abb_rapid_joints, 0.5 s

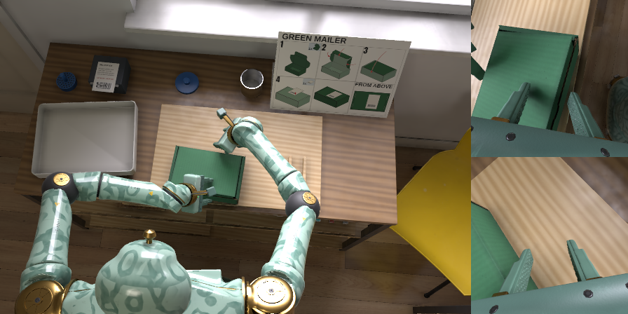R joints 62 25 -70 62 91 -63 -10, 606 -128 65, 26 40 -88, 83 -55 -1, 51. L joints 78 12 -108 102 57 -59 24, 415 -86 99, 30 -44 -85, -92 9 -38, 56. Torso joints 354. Base. Camera 48 -162 1516, 32 -1 -95, -1 -100 0
T_ROB_R: MoveAbsJ [61.8,25.0,-69.8,62.4,90.7,-63.0,-10.2], vmax, fine, tool0;
T_ROB_R: g_MoveTo 50.9;
T_ROB_L: MoveAbsJ [78.1,12.0,-107.9,101.6,56.9,-59.5,24.0], vmax, fine, tool0;
T_ROB_L: g_MoveTo 56.1;
Set_torso [353.8];
Set_base [0.0,0.0,0.0];

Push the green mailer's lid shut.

T_ROB_R: MoveAbsJ [61.8,24.9,-69.7,62.2,90.8,-63.0,-10.3], vmax, fine, tool0;
T_ROB_L: MoveAbsJ [73.4,11.9,-108.7,100.6,47.0,-59.8,26.8], vmax, fine, tool0;
T_ROB_L: g_MoveTo 59.1;
Set_base [-0.1,-0.1,0.0];
